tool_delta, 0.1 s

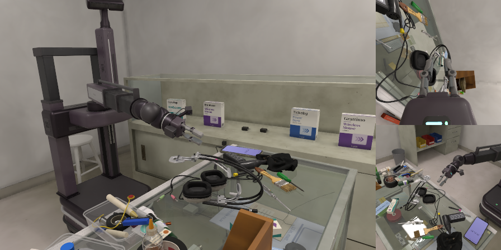R 26 249 760, 82 34 -47, 10 -88 -46, 21. Camera 396, -1 26 97, 100 3 0

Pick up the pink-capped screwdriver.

R510492513504493449500
